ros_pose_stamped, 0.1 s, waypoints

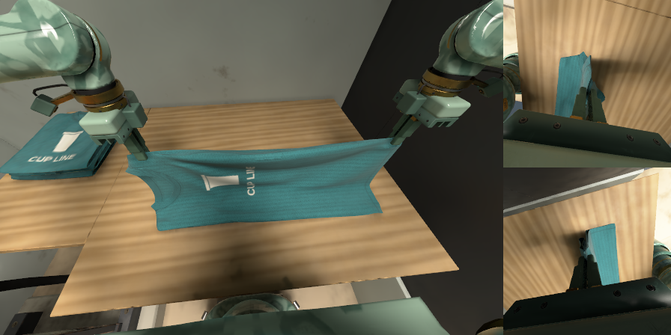R 468 -393 199, -4 1 -100, -100 1 4, 4. L 472 222 199, -5 0 -100, 100 1 -5, 6. Base. Head -5 52. Camera 185 -7 484, 61 -5 -79, -9 -100 0
right_pose: {position: {x: 0.4677, y: -0.3926, z: 0.1988}, orientation: {x: 0.703, y: -0.711, z: -0.020, w: 0.012}}
right_gripper: {position: 0.0039}
left_pose: {position: {x: 0.4716, y: 0.2223, z: 0.1992}, orientation: {x: -0.705, y: -0.709, z: 0.019, w: 0.020}}
left_gripper: {position: 0.0063}
base: {forward: 0.0000, left: 0.0000, turn_left: 0.000}
head: {pan: -0.088, tilt: 0.907}

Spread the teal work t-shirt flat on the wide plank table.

right_pose: {position: {x: 0.4278, y: -0.3891, z: 0.2188}, orientation: {x: 0.702, y: -0.713, z: 0.001, w: -0.012}}
right_gripper: {position: 0.0050}
left_pose: {position: {x: 0.4317, y: 0.2258, z: 0.2192}, orientation: {x: -0.705, y: -0.709, z: -0.004, w: 0.001}}
left_gripper: {position: 0.0054}
base: {forward: 0.0001, left: -0.0001, turn_left: 0.000}
head: {pan: -0.071, tilt: 0.904}
